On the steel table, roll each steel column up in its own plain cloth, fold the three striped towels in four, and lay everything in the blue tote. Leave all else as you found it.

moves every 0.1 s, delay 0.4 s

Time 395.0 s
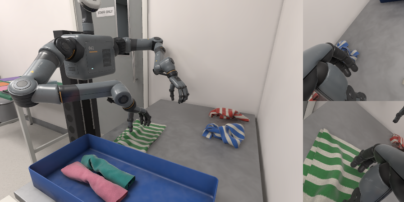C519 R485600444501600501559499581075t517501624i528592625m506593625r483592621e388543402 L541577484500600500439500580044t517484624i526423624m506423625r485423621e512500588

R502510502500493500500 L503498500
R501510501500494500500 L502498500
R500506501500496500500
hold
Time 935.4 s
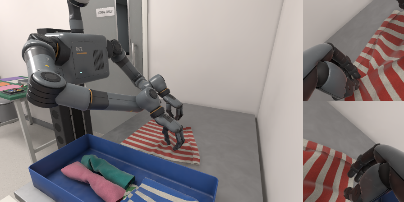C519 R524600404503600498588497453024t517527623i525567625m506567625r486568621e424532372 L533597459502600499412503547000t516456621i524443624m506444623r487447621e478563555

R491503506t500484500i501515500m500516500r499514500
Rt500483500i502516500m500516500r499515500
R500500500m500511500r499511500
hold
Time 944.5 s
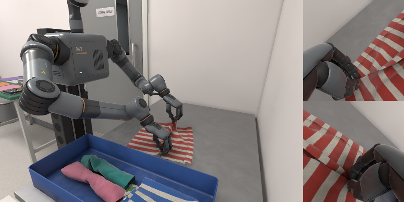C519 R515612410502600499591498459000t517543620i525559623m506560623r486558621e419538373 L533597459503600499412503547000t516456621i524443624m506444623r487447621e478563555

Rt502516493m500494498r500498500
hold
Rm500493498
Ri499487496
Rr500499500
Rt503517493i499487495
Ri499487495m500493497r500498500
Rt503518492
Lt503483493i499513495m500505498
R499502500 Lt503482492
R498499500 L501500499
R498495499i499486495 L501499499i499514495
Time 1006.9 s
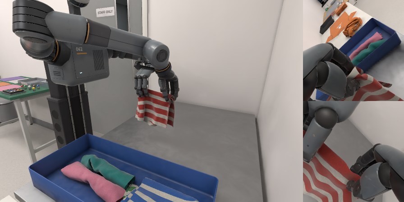C519 R521553424509599495548500588001t518542621i525560624m506559625r487555621e428485370 L493552439504599489548507588001t517458622i525440625m506441625r487445622e509522551

R500545499i499484494m500492496e506517498 L500545500
R501547499e507517499 L501548499
R500547500e506518499 L500547500
R500539501r500499499e506516500 L499541501
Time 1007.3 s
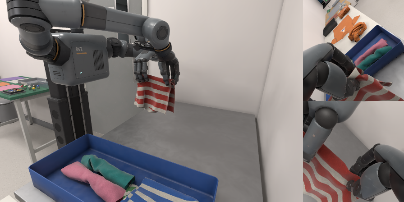C519 R521539424509599495547500588000t518542622i525560625m506559625r487555621e427479371 L493538439504599489548507588001t517458622i525440625m506441625r487445622e510516549

R500506500e501503500 L499508501
R500472500e494489499 L499473500
R499455500e493482500 L498456500
R498452500e493481501 L498454501
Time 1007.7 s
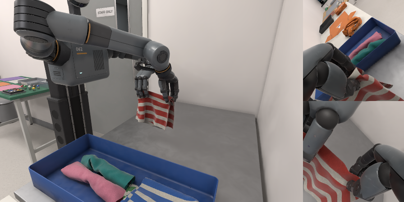C519 R522559424509599495547501588000t518542622i525560625m506559625r487554622e430487371 L494558439504599490548507588001t517458622i525440625m506441625r487445621e508524552

R499452500e494482502 L499454501
R501459500e495486502 L500460500
R501491500e500497501 L500493500
R501526499e503509499 L500527500
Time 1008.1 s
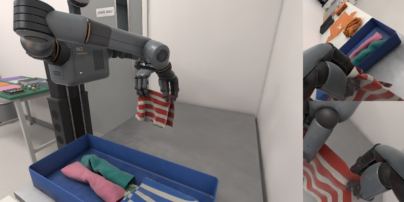C519 R521551424509599495547500588000t518542622i525560625m506559625r487554621e428483371 L493549439504599489548507588001t517458622i525440625m506441625r487445621e509520551

R500544499e506516498 L500545500
R501546500e505517498 L500548499
R500546500e506518499 L500548500
R499542500e507518500 L499544501
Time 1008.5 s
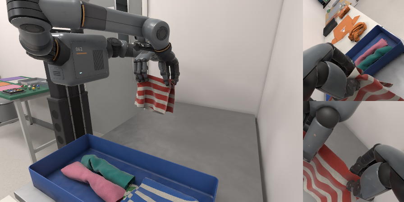C519 R521542424509599495547500588000t518542622i525560625m506559625r487554621e427481371 L493540439504599489548507588001t517458622i525440625m506441625r487445621e510518550

R500526500e504512500 L499528501
R500509500e501504500 L499511500
Re500500500
hold
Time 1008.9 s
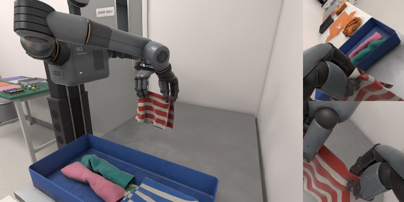C519 R521562424509599495547501588000t518542622i525560625m506559625r487554621e430489371 L494560439504599490548507588001t517458622i525440625m506441625r487445621e507526552

hold
hold
hold
hold
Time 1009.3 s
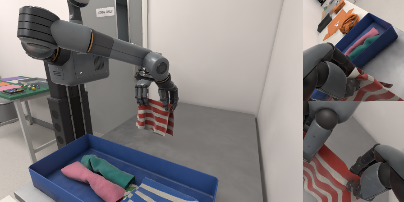C519 R521566424509599494547501588000t518542622i525560625m506559625r487554621e431490371 L494565439504599490548507588001t517458622i525440625m506441625r487445621e507527552

hold
hold
hold
B502500500
B510500500
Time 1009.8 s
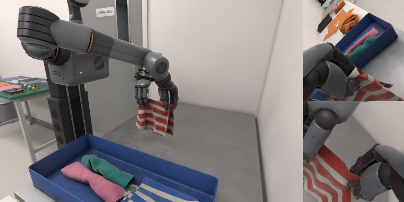C519 R521566424509599494547501588000t518542622i525560625m506559625r487554621e431490371 L493565439504599489548507588001t517458622i525440625m506441625r487445621e507527552

B523500500
B537500500
B548500499
B554500499
B556500499
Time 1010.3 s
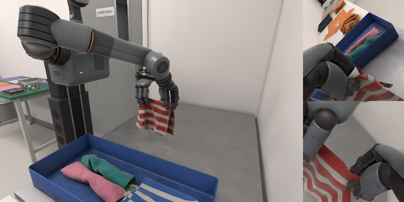C519 R524565422510599494547501588000t518542622i525560625m506559625r487554621e435490369 L496564437505599489548507588001t517458622i525440625m506441625r487445621e511527550

B554500499
B547500499
B537500500
B524500500
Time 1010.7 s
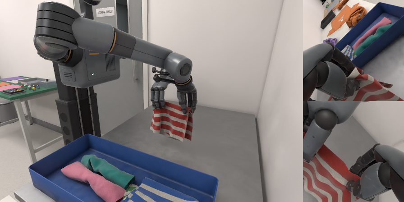C519 R543566412509599494548501588000t518542622i525560625m506559625r487554621e449490361 L515565427504599490548507588001t517458622i525440625m506441625r487445621e525527543

hold
hold
R496497503500500499500
hold
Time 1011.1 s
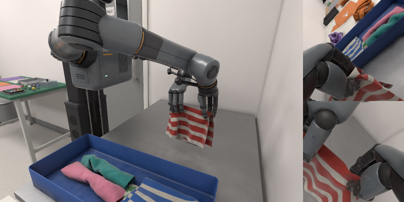C519 R560567402509599495548501588000t518542622i525560625m506559625r487554621e468490350 L532565417504599490548507587001t517458622i525440625m506441625r487445621e545527531

hold
hold
hold
hold
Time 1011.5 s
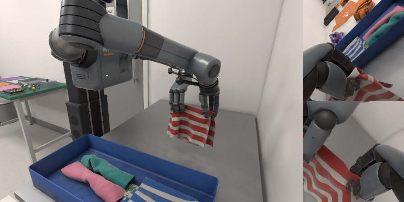C519 R559565403510599495548500588000t518542622i525560625m506559625r487554621e468490350 L531565418504599489548507587001t517458622i525440625m506441625r487445621e545527531

hold
hold
R501500500
hold
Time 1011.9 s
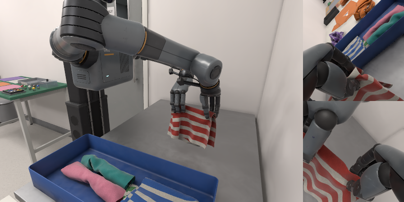C519 R560566403509599495548500588000t518542622i525560625m506559625r487554621e469490350 L532565418504599490548507587001t517458622i525440625m506441625r487445621e545527531

hold
hold
hold
hold
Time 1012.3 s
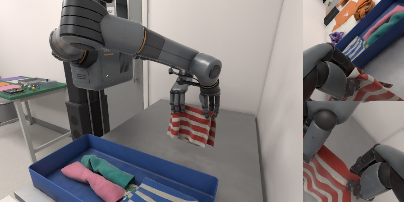C519 R560566403509599495548500588000t518542622i525560625m506559625r487554621e469490350 L532565418504599489548507587001t517458622i525440625m506441625r487445621e545527531

hold
hold
R498501490 L498500490
R497501480500500499500 L497501480
R497502474500500498500 L496501475
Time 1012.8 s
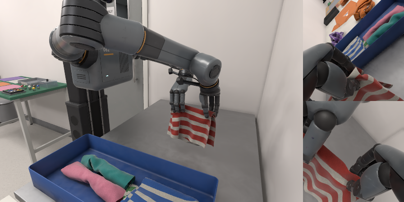C519 R559566403509599495548500588000t518542622i525560625m506559625r487554621e469490350 L531565418504599489548507587001t517458622i525440625m506441625r487445621e545527531

R496503474 L495502476499500501500
R494502478499500499500 L494502478
R492502481e488500494 L492502481
R491502481e487499494 L490502482
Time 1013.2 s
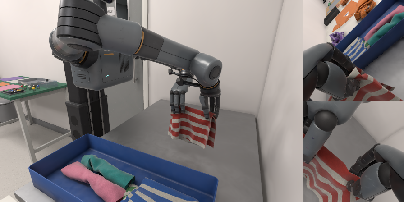C519 R559566399510599495548500588000t518542622i525560625m506559625r487554621e467491348 L531565414504599489548507587001t517458622i525440625m506441625r487445621e546529527

R490504481e487502494 L489503482499500500500
R490505481e489501495 L489503481
R490505481 L489504481499500500500
R491504482 L490505482
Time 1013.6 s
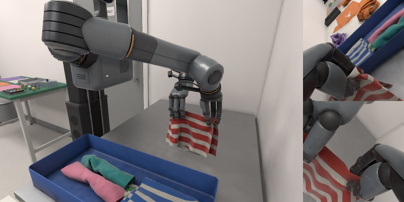C519 R556567388512599494548500588000t518542622i525560625m506559625r487554621e460492345 L528566403503599489548508587001t517458622i525440625m506441625r487445621e547532515

R491505484 L490505484499500500500
R495503490500499499500 L493502490
hold
R500500500500500500500
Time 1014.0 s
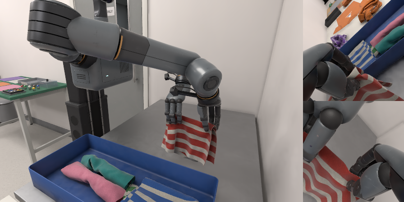C519 R552569379512599494548500588000t518542622i525560625m506559625r487554621e455493342 L524568394503599488548509587001t517458622i525440625m506441625r487445621e547534507

hold
L500500501
hold
hold
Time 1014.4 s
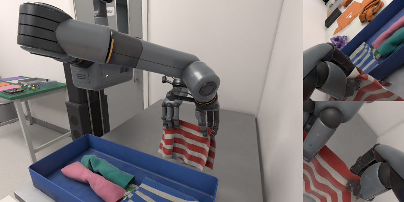C519 R550570376512599494547499588000t518542622i525560625m506559625r487554621e453494341 L522569391503599488548510587001t517458622i525440625m506441625r487445621e547535504

hold
R501500500
hold
hold
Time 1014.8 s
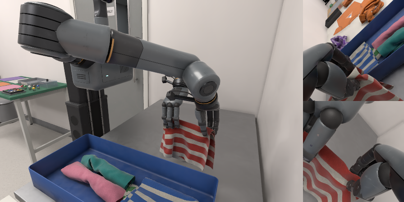C519 R550570376512599494547500588000t518542622i525560625m506559625r487554621e453494341 L522569391503599487548510587001t517458622i525440625m506441625r487445621e547535504

hold
hold
hold
R500500500
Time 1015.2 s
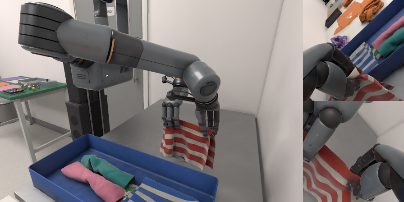C519 R550570376512599494547500588000t518542622i525560625m506559625r487554621e453494341 L522569391503599487548510587001t517458622i525440625m506441625r487445621e547535505

hold
hold
hold
hold
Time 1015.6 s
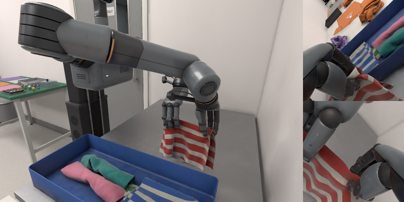C519 R550570376512599494547500588000t518542622i525560625m506559625r487554621e453494341 L522569391503599487548510587001t517458622i525440625m506441625r487445621e547535505

hold
hold
hold
hold
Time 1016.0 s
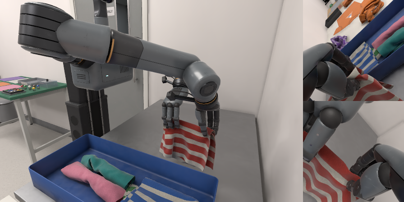C519 R550570376512599494547500588000t518542622i525560625m506559625r487554621e453494341 L522569391503599487548510587001t517458622i525440625m506441625r487445621e547535504

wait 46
R496502492 L495502492
R491505483 L490504484499500501500
R488506478 L487505479
R489506478 L487506478499500500500
R489506480e489502497 L488506479
R489506480e492499498 L488506481
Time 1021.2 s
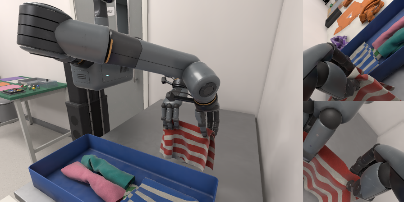C519 R549571374512599494547500588000t518542622i525560625m506559625r487554621e452494341 L521570389502599487548510587001t517458622i525440625m506441625r487445621e546535503

R489507480e491500498 L488506481498500500500
R490507479 L488507480
R490508479 L488507479
R489508479 L487507479499500500500
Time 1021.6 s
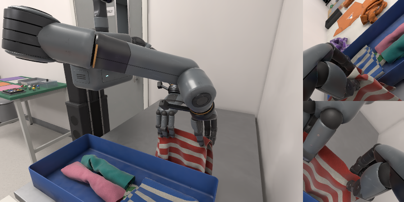C519 R543574364512599494547500588000t518542622i525560625m506559625r487554621e446496339 L515573379502599486548511587001t517458622i525440625m506441625r487445621e544538492

R489508479 L487507480499500501500
R490507480 L488507480
R490508480 L489508481498500500500
R490508480 L488508481
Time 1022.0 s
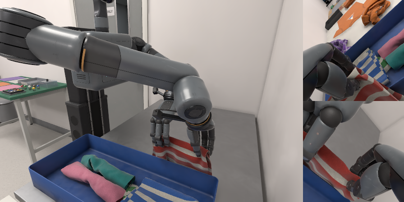C519 R538577355512599494547500588000t518542622i525560625m506559625r487554621e442497338 L511576370502599485548512587001t517458622i525440625m506441625r487445621e541539484

R490508481 L488508481
R490508481 L488507481
R491509481e498501500 L488508482499500501500
R491509482 L489508483
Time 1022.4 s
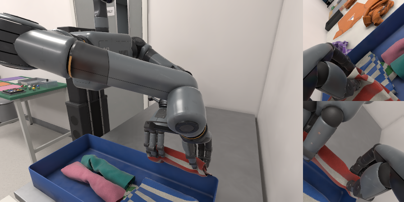C519 R534581346512599494547500588000t518542622i525560625m506559625r487554621e439500337 L506580361501599484548514587001t517458622i525440625m506441625r487445621e537541476

R491508482 L489508483498500500500
R491508482 L489507482
R492507482 L489507482
R492507483 L489507483499501500500
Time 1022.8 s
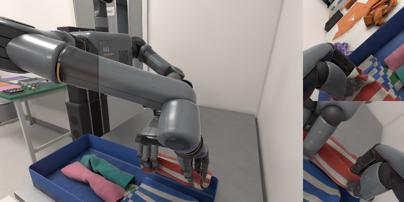C519 R529585338512599494547500588000t518542622i525560625m506559625r487554621e438501337 L502584353500599484547514587001t517458622i525440625m506441625r487445621e532541469

R492507484 L489507485
R493508486 L490507486498500501500e492494487
R494507488 L491507488e496489487
R495507488499500500500 L492506489499500500500e496487487
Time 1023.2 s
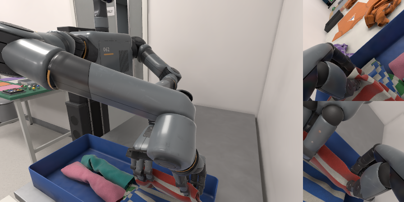C519 R525588330512599494547500588000t518542622i525560625m506559625r487554621e437503337 L498587346500598482548515586001t517458622i525440625m506441625r487445621e526540462

R496507490 L492506490e494489487
R496507491498500500500 L493506490e492492489
R497507492498500501500 L493506491e491494490
R497507492498501501500 L493506492e491495490
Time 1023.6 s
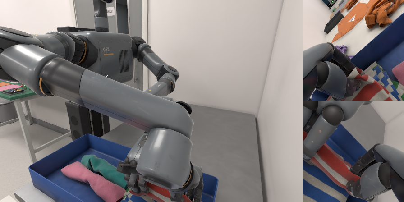C519 R522591325512599493547500588000t518542622i525560625m506559625r487554621e436505337 L495590341499598481548517586001t517458622i525440625m506441625r487445621e524538458

R497508493 L494507493e491495491
R498508493498500500500 L494507493e491496492
R498508494497500501500 L494508494e491496492
R499508495 L495508495e491497493
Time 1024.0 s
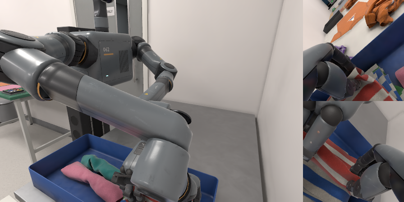C519 R520595321510599491548503588000t518542622i525560625m506559625r487554621e437507337 L493594336499598481548517586001t517458622i525440625m506441625r487445621e520533451

R500504497
R501501499499500500500
hold
hold
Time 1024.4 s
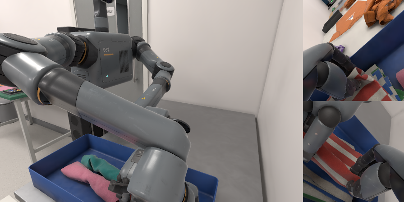C519 R518598318509599488548506588000t518542622i525559625m506559625r487554621e438508337 L491597333499598481548517586001t517458622i525440625m506441625r487445621e516532448

hold
hold
hold
hold
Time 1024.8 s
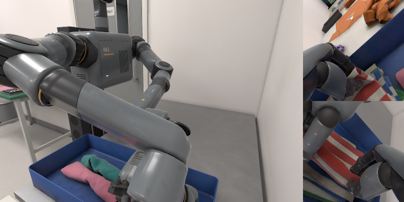C519 R518598318508599488548507588000t518542622i525559625m506559625r487554621e438508337 L491597333499598481548517586001t517458622i525440625m506441625r487445621e516532448

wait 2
R501503499501500499500 L497503499501500500500
R500506499502500498500 L496506498502500499500e492496495
R500508499 L496507498e493494493
R500507498502500499500 L496506498501500499500e493494494
L497503500501500499500
R502501501500500499500
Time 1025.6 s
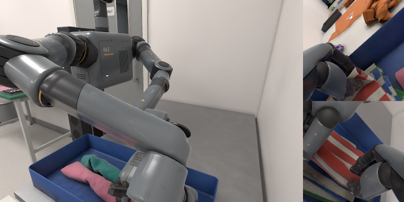C519 R518600318509599489548505588000t518542622i525559625m506559625r487554621e438509337 L491599333500598483548515587001t517458622i525440625m506441625r487445621e514531447

R502499501 L498499500
hold
hold
hold
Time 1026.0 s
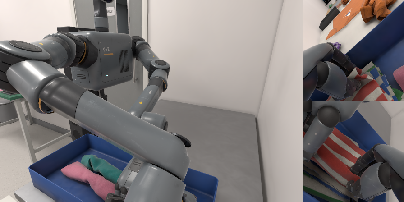C519 R518602317510599491548503588000t518542622i525559625m506559625r487554621e439511338 L491601333501599484547514587001t517458622i525440625m506441625r487445621e512530445

hold
hold
hold
hold
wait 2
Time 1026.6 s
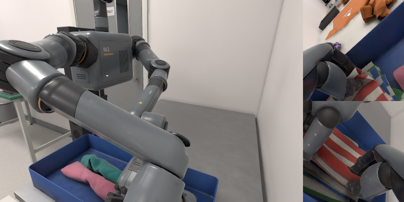C519 R518602317510599491548503588000t518542622i525560625m506559625r487554621e438511338 L491601333501599484547514587001t517458622i525440625m506441625r487445621e512530445

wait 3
Rt502520491i499485494
Rt501512495i499489496m500495498r500501500 Lt502488495i499511496m500505497r500500499
Rt500499500i500497499m500500499r500505500 Lt500501500i500504499m500501499r500496500
Rt499491502i500501500m500502500r499507500 Lt500509502i500499500m500498500r499494500e501496498
R501500500t499490502i500502500m500503500r499506500 Lt500510502i500498500r499494500
Rt499490501i500503500 Lt500509502m500498500
Rt500496500m500501500 L500500500t500504501r500499500
Lt500501500
Rt500499500i500502500m500502500r500502500 Lt500501500i500498500m500498500r500498500
